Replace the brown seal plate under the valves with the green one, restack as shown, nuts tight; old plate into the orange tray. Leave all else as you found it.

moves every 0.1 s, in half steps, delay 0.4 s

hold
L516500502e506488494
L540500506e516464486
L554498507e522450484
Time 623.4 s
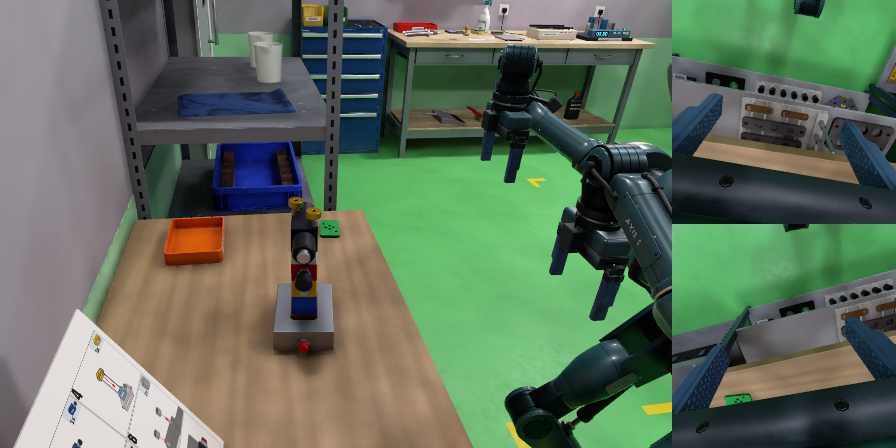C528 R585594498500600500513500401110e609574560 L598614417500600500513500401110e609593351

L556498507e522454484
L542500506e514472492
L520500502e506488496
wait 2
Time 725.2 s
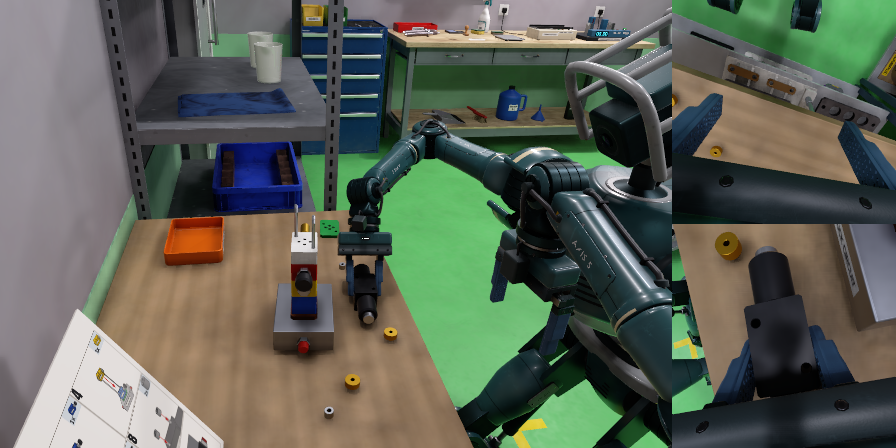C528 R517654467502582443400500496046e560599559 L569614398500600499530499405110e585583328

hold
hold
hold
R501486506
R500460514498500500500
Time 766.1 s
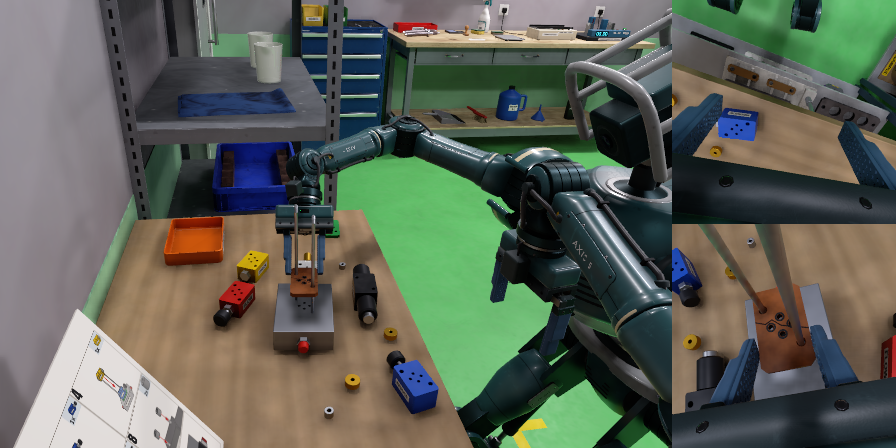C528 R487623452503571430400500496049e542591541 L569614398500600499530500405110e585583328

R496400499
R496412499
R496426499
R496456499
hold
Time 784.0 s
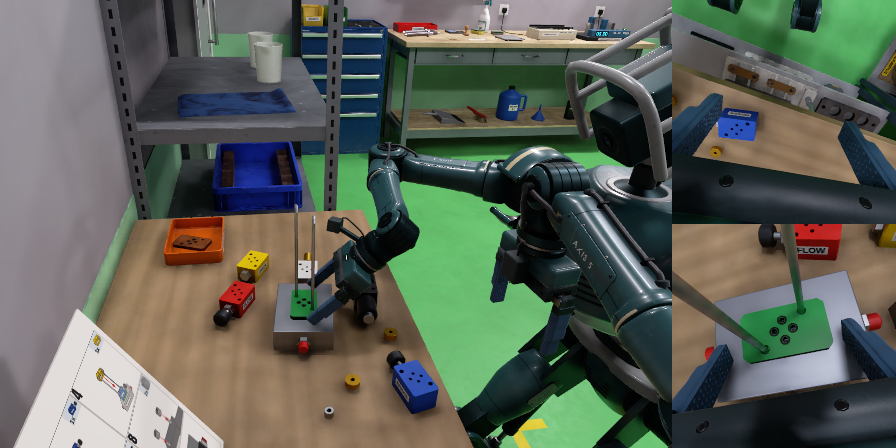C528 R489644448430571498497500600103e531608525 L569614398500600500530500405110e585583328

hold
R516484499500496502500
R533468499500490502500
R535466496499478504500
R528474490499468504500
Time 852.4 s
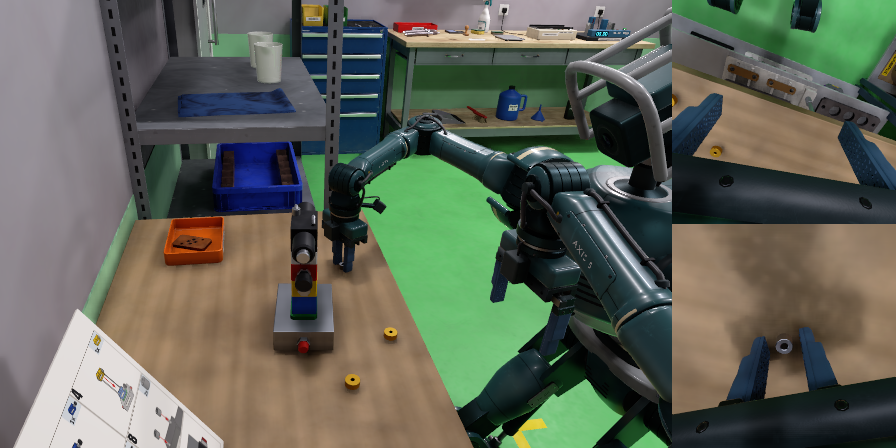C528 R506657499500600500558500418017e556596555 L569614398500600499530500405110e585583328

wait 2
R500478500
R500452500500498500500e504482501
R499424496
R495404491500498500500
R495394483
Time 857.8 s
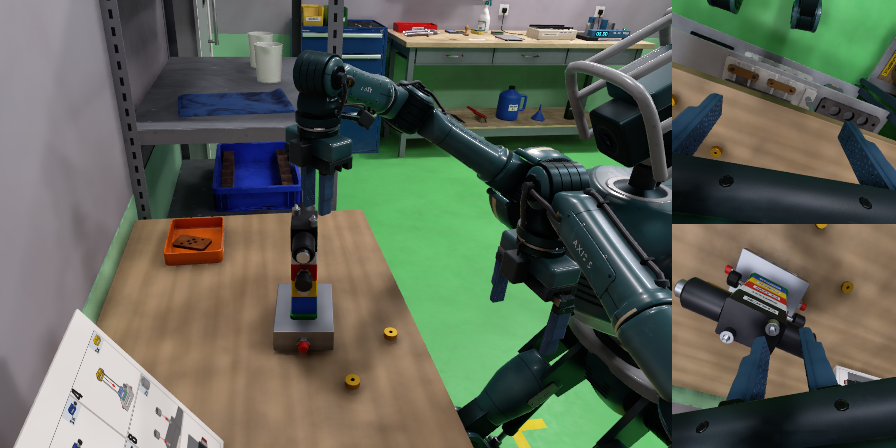C528 R495588437500600500569500427030e535561493 L569614398500600499530499405110e585583328

R530592444500482500500
R526600452498482500500
R521604461498482500500
R518606466500482500500e484540487
R515610472500482500500e486540487
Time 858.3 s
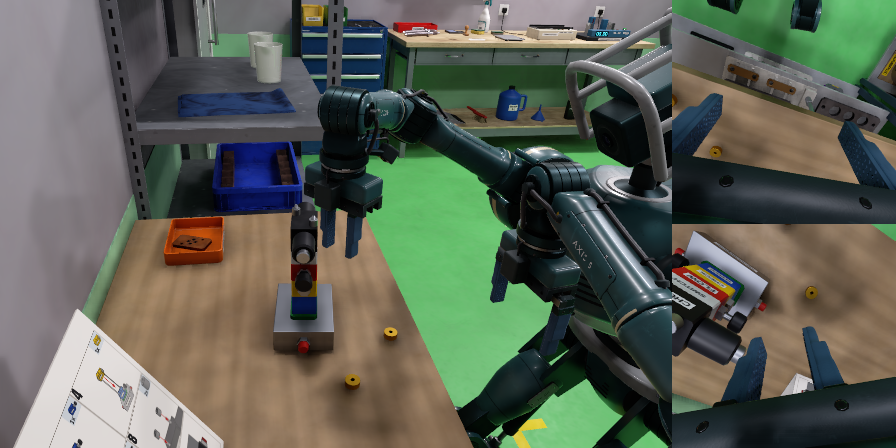C528 R504603418500600501579501438036e533566485 L569614398500600499530500405110e585583328

R514608478498482500500
R508602487498484498500
R505590493500486500500
R503554496500492500500
R500518498
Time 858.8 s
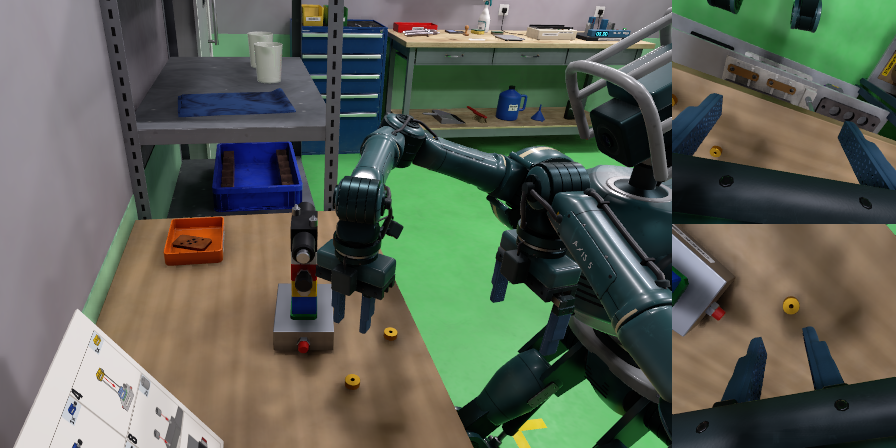C528 R509634409500600500589500453036e529578482 L569614398500600499530500405110e585583328

hold
hold
R500518502
R502538502
R502548502
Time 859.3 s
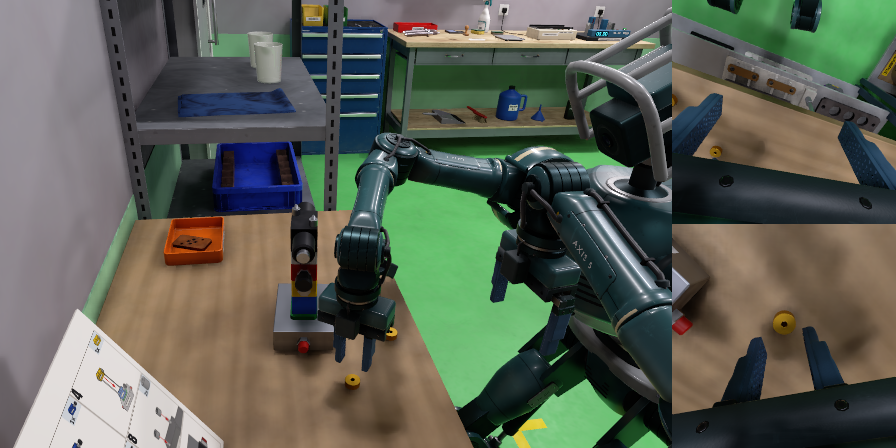C528 R509644408500600500591500458036e527584481 L569614398500600499530500405110e585583328

R502544500
R500534500
R500526500
R500514500
hold
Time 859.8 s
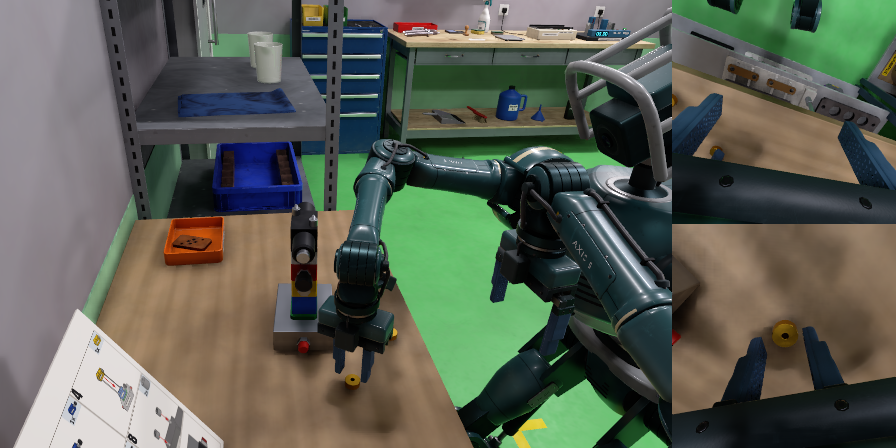C528 R509654409500600500591500458036e526588481 L569614398500600499530500405110e585583328

hold
R500500500500500500464
hold
hold
hold
hold
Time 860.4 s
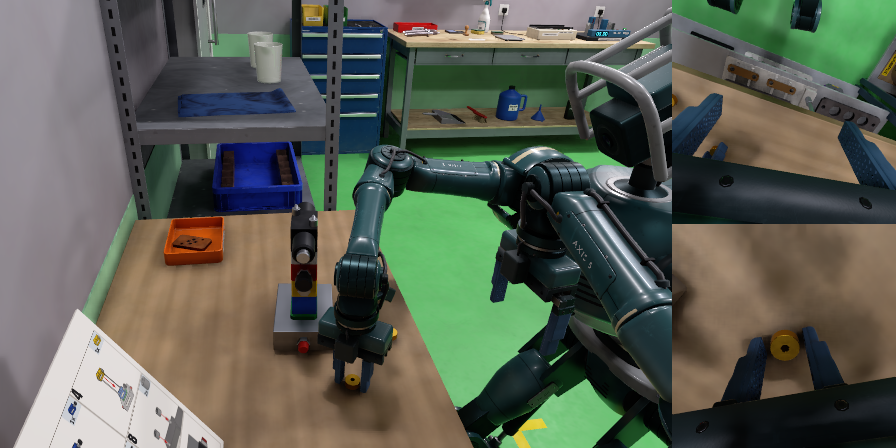C528 R509656409500600500591500458034e526590481 L569614398500600499530500405110e585583328

hold
R500476500500502500500
R500450500500504500500
R500420500500512500500e510452502
R498400500500518500500
R497388504500520500500
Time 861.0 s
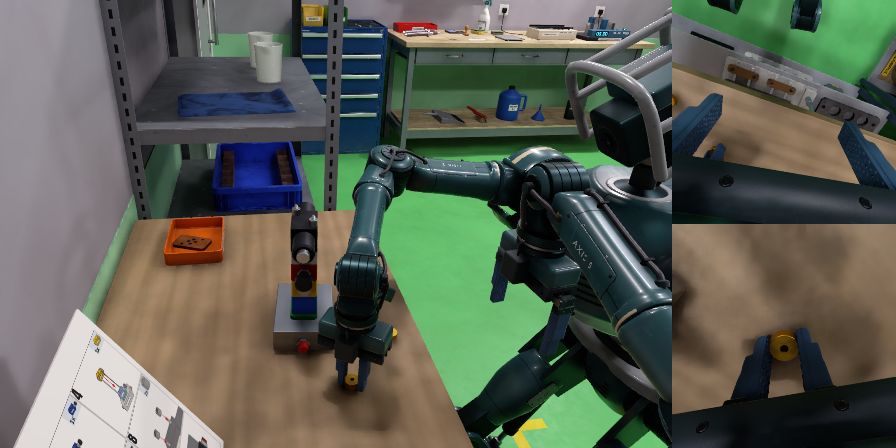C528 R509655409500600500590500457025e526589481 L569614398500600499530500405110e585583328

R495386507500520500500
R489386514500522500500
R487390520502522500500
R481394531502522500500
R475400540500520500500
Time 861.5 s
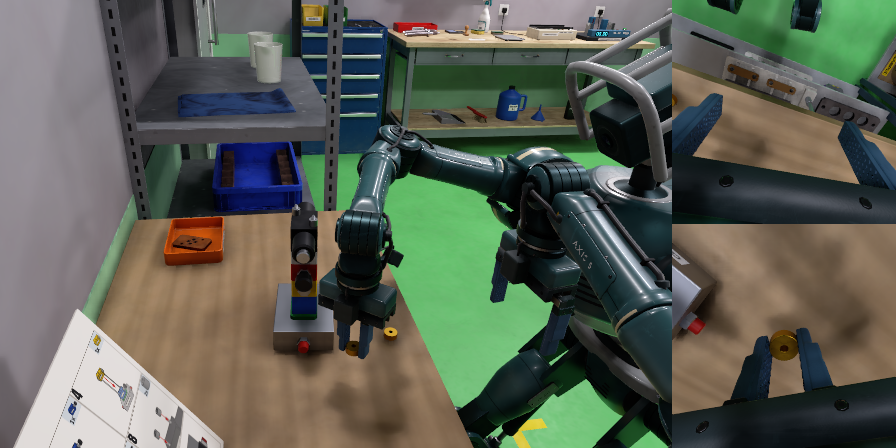C528 R509628409500600500583500444025e529576482 L569614398500600499530500405110e585583328

R466410555500520500500e516460523
R461420566500520500500
R455434578500520500500
R449448585502522500500
R446462592502522500500
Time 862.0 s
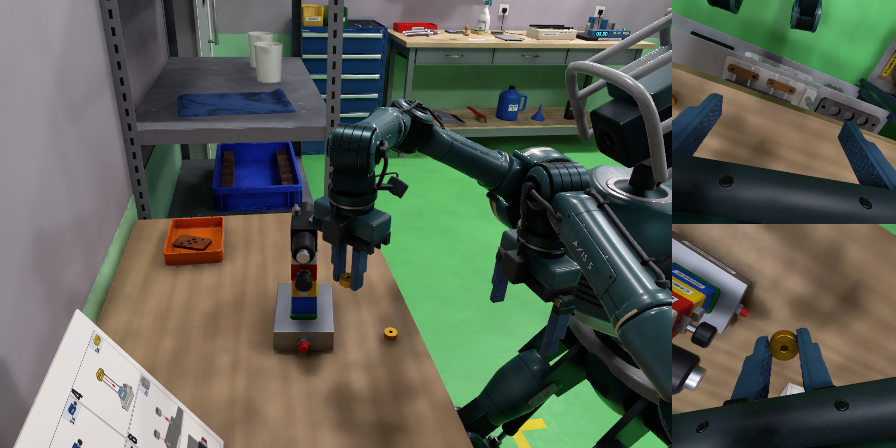C528 R503601419500600500571500429025e534565485 L569614398500600500530500405110e585583328

R446474592502520502500
R446484590500520502500
R454492582500516500500
R471498550502510500500
R489500516502504500500
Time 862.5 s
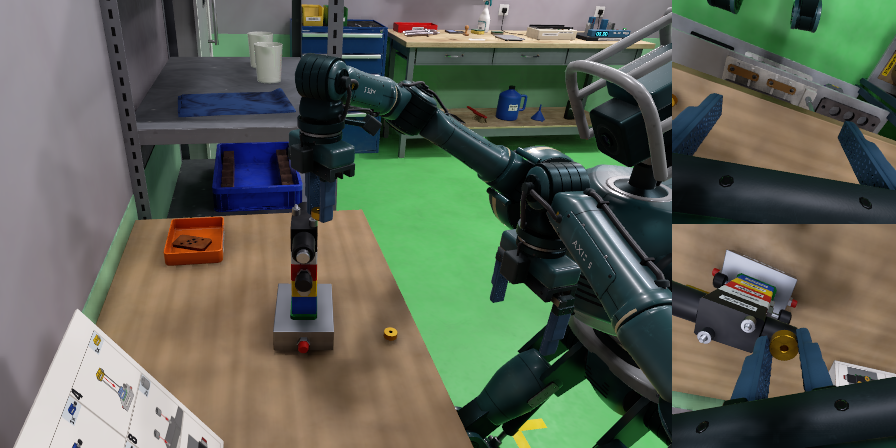C528 R491588440500600500557500418025e535562495 L569614398500600500530500405110e585583328

R500500498
hold
R500502500
R500512500
R502524498
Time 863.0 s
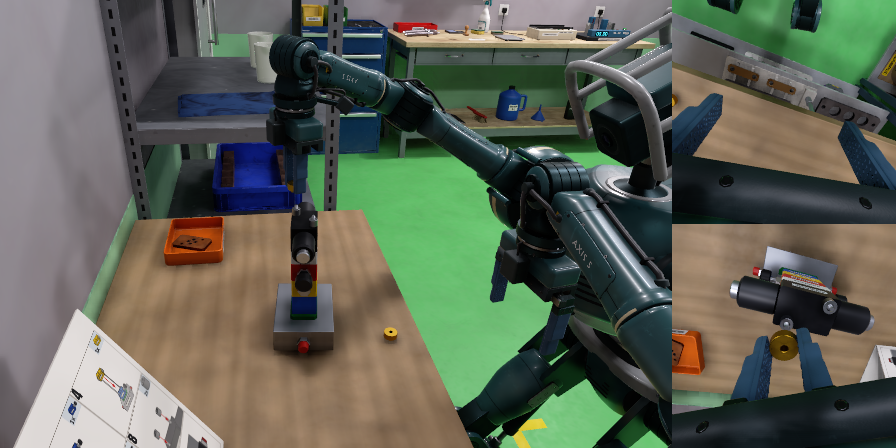C528 R483587453500600500549500413025e535563499 L569614398500600500530500405110e585583328

R502526498
R502520500
R502518500e500502510
R500518500e501500506
hold
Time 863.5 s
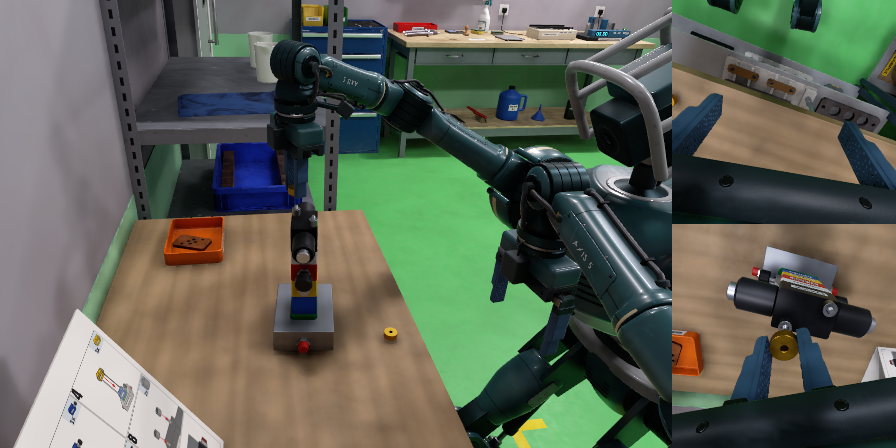C528 R484591453500600500549500413025e534564501 L569614398500600499530500405110e585583328

hold
R500502500500544500500
R500502500500590500500
R500502500500608500500
R500502500500610500500
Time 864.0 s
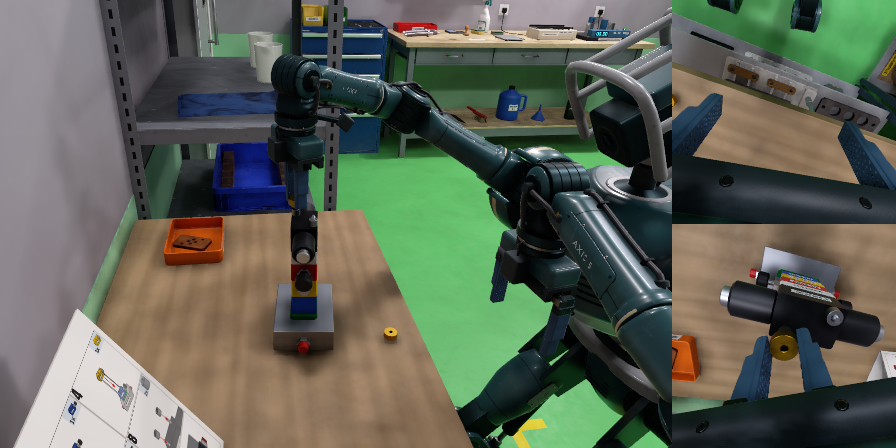C528 R484594453500600500549500413025e534565503 L569614398500600499530500405110e585583328

R500502500500610500500e508488501
R500502500500610502500
R500502502500610502500
R500502502500610500500
R502502502500610500500
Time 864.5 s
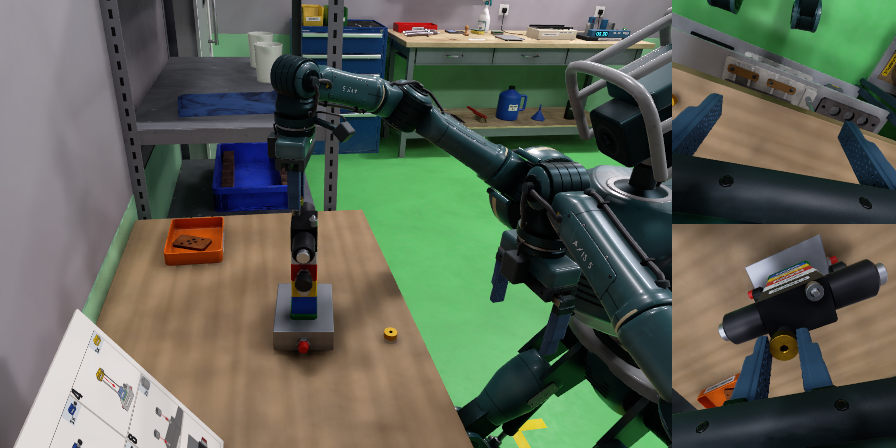C528 R484594453500600500460500408025e535563502 L569614398500600499530500405110e585583328

R502502502500610502500e510486502
R502502502500610500500
R502502502500610500500
R502502502500610500500
R502502502500610500500e511486498
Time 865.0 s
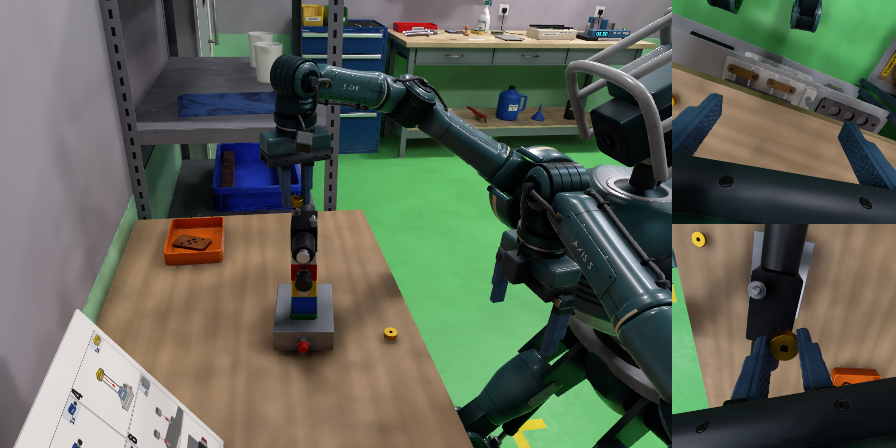C528 R484594453500600500401500486025e537560502 L569614398500600500530500405110e585583328

R502502502500610500500
R502502502502610500500
R504502503502610500500
R504502503500608500500
R504502503500610500500e509484495
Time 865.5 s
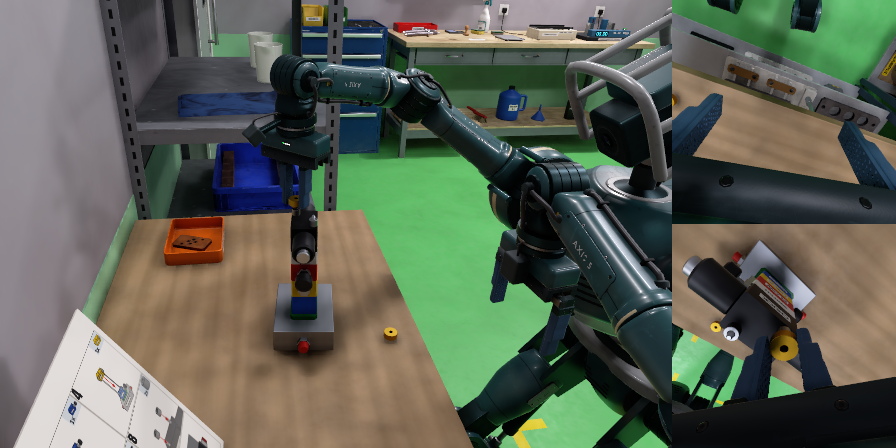C528 R483594453500600499435500576025e539557501 L569614398500600500530500405110e585583328

R504502503500612498500
R504502503500608498500e502496498
R504502503500608500500
R502502500500610500500e498502502
R502502500500608500500
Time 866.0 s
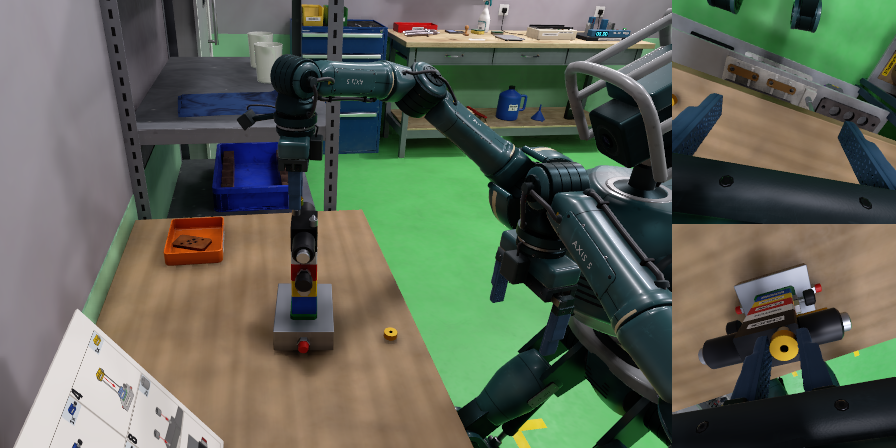C528 R483594453499600499532501595025e541554499 L569614398500600500530500405110e585583328

R502502500500610500500e498504502
R502502500500610500500
R502502500500610500500
R502502500500602500500
R502502502500564500500
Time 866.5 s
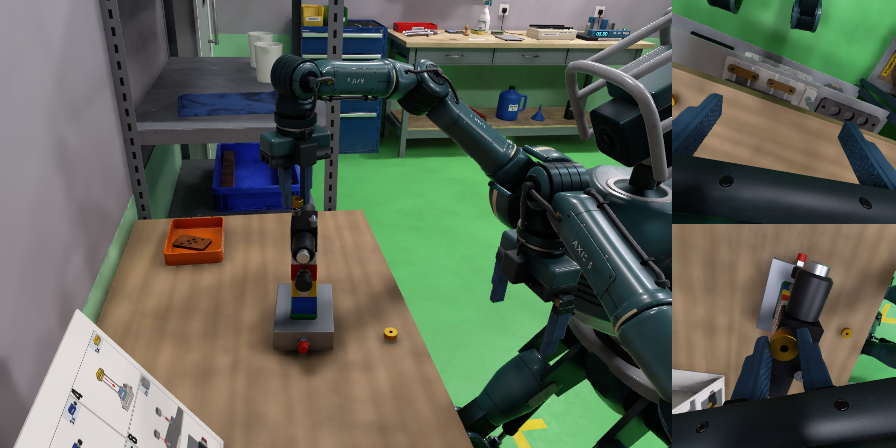C528 R484594453499600500594501534025e541554499 L569614398500600499530500405110e585583328

R502502502500524500500
hold
hold
R502502500500494500514
R502502500500484500511
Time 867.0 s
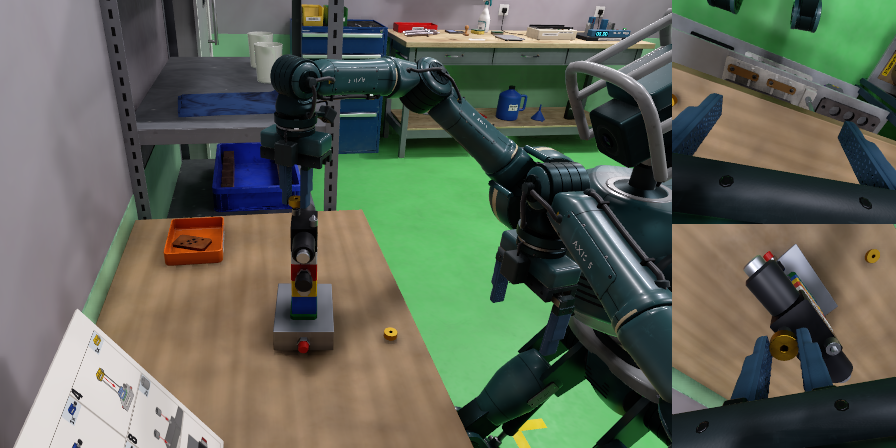C528 R484594453500600500590500456025e542552498 L569614398500600500530500405110e585583328

R500500500500450500500
R500500500500414500500
R500500500500396500500
R500500500500394500500
R498500500500394500500
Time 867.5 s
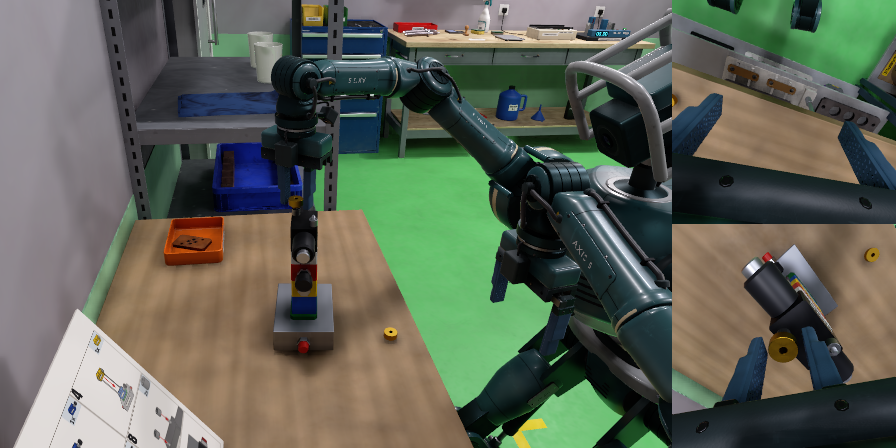C528 R484594453500600500596500472036e542553499 L569614398500600499530500405110e585583328

R500500500500392498500
R500500500500392500500e492506501
R500500500500392500500
R500500500500392500500
R500500500500392500500
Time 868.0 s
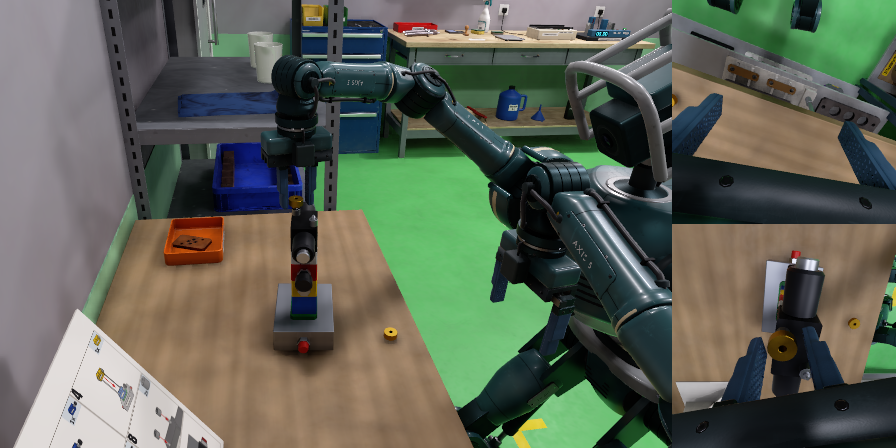C528 R484594453500600500577500563036e539557501 L569614398500600499530500405110e585583328

R500500500500394500500
R500500500500394500500
R500500498500392500500
R500500498500392500500e496506499
R500500500500392500500
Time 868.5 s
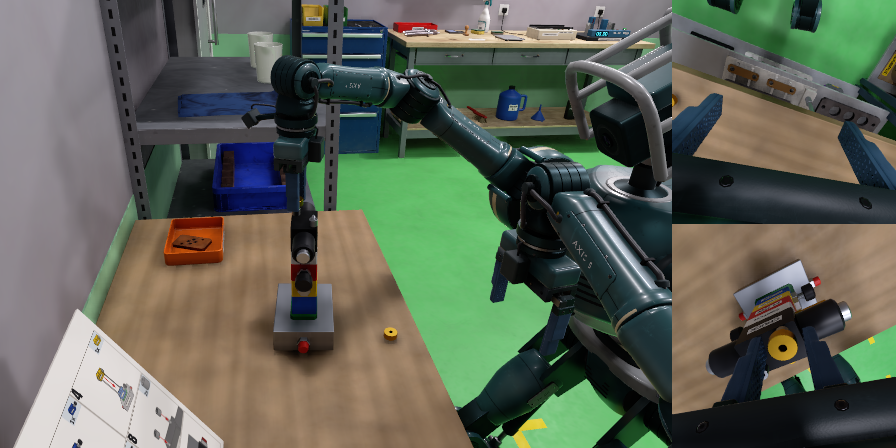C528 R484594453500600500489500599036e537560502 L569614398500600499530500405110e585583328

R500498500500394500500
R500500500500394500500
R500502500500392500500
R500500500502392500500
R500500500502392500500
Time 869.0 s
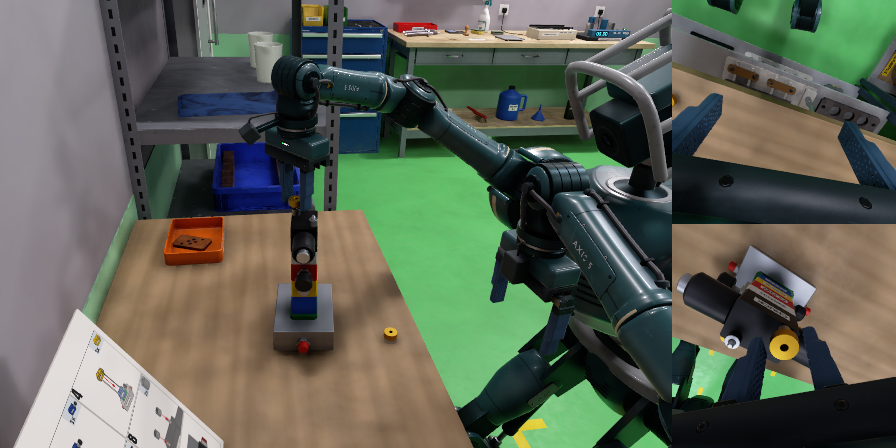C528 R484594453500600500416500554036e536562503 L569614398500600500530500405110e585583328

R500500500500392498500e496504497
R500500500500392498500
R500498500500394500500
R500500500500392500500
R500502500500392500500
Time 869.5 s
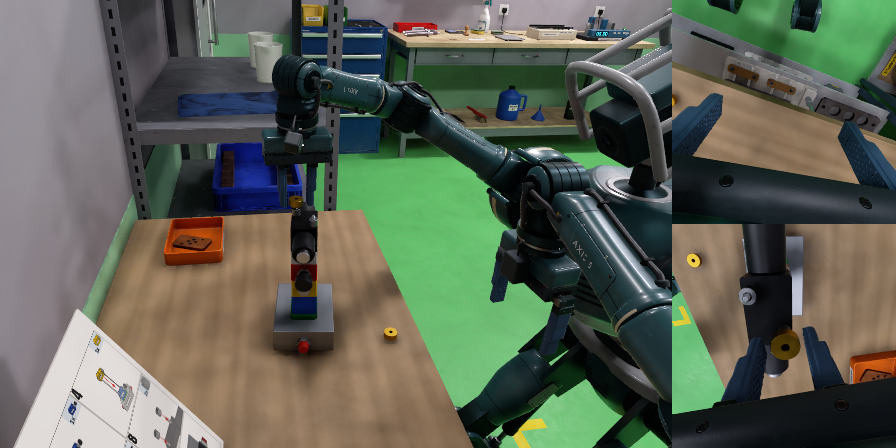C528 R484594453500600500414500449036e534565503 L569614398500600499530500405110e585583328

R500502500500392500500
R500500500502392500500
R500500500502400500464e499500496
R500500498500440498500
R500500500500490500500
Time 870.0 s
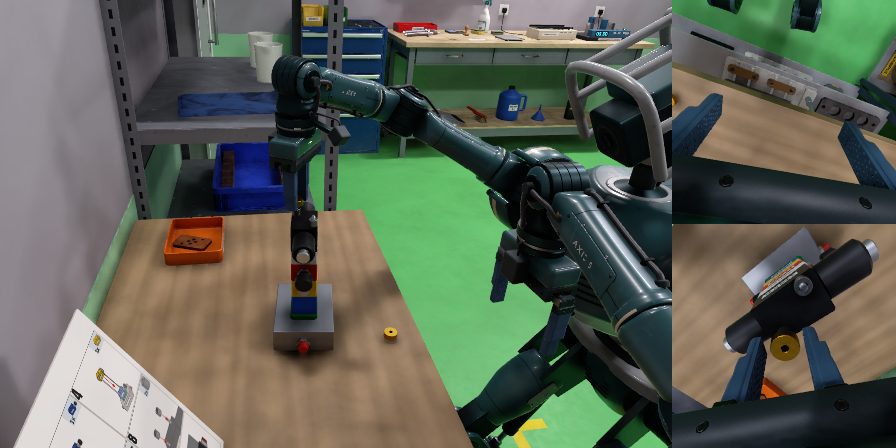C528 R484594453500600499485499401036e533567503 L569614398500600499530500405110e585583328

R500500500500546500500
R500502500500588500500e508482501
R500502500500606500500
R500502500500610500500
R500502500500612500500e508488499
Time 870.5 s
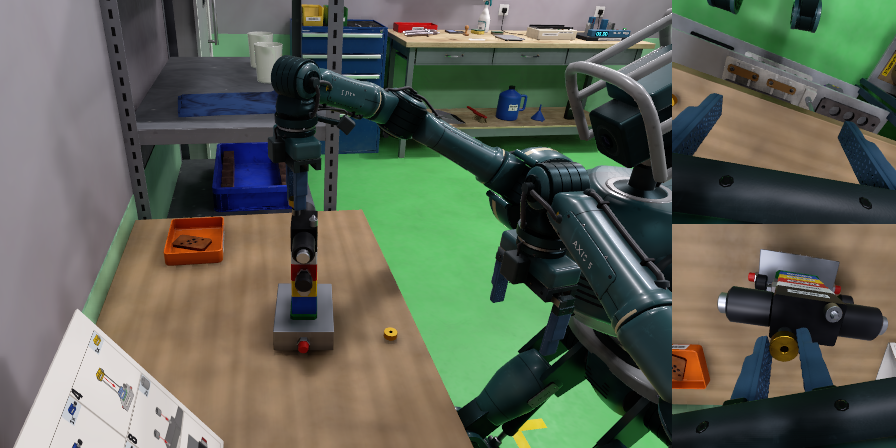C528 R484594453500600500527500404025e533567503 L569614398500600499530500405110e585583328

R500502502500610500500
R500502502500612500500
R500502502500612502500
R500502502500610502500
R502502502500610500500e508488499
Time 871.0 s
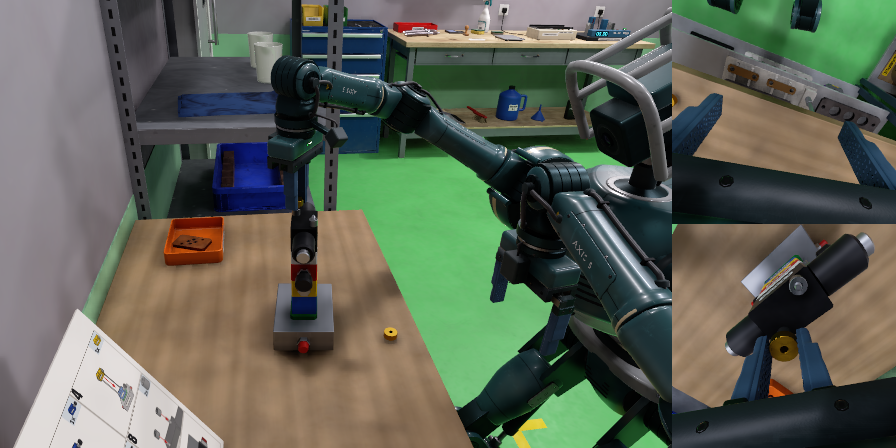C528 R484594453500600500433500426025e535563502 L569614398500600500530500405110e585583328

R502502502500610500500
R502502502500610500500
R502502502500612500500
R502502502500612500500
R504502503502612500500e511484498
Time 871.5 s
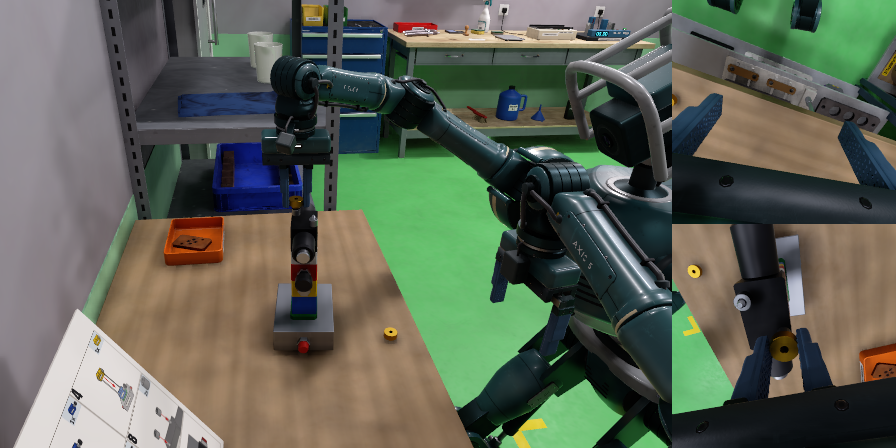C528 R484594453500600500400500508025e536561502 L569614398500600500530500405110e585583328

R504502503502610500500
R504502503502610500500
R504502503500610500500
R504502503500610498500
R504502503500612498500
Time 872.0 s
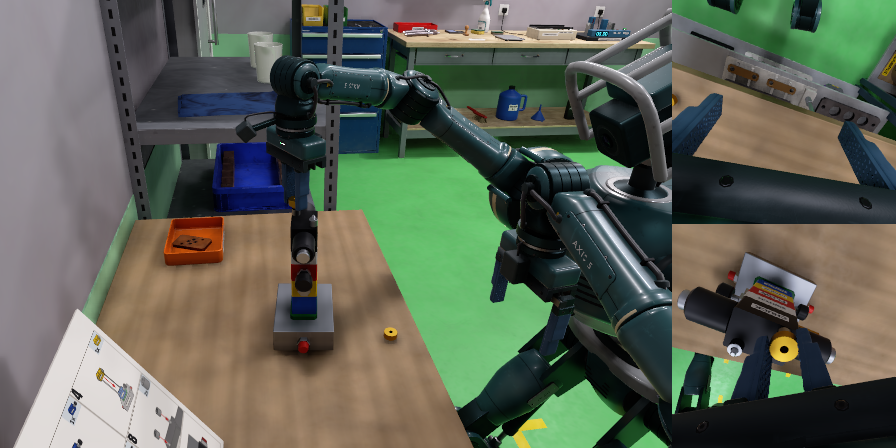C528 R483594453499600499465500594024e538558501 L569614398500600500530500405110e585583328

R504502501500610498500
R504502501502610500500
R504502501500612500500
R502502500500610498500
R502500500500610498500e498502500
